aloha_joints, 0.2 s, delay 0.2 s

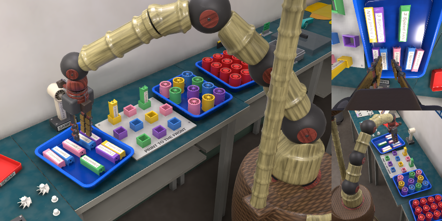R joints -56 33 5 82 -9 53 -142, 456 568 864, 16 2 -99, -39 92 -4, 30. Torso joints 46. Base. Camera -565 781 1660, 72 -38 -58, -47 -88 -1
[-0.976, 0.582, 0.084, 1.432, -0.154, 0.931, -2.483, 0.22, 0.046, 0.000, 0.000, 0.000]

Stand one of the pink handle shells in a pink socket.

[-1.068, 0.483, 0.146, 1.558, -0.377, 0.685, -2.214, 0.22, 0.046, 0.000, 0.000, 0.000]
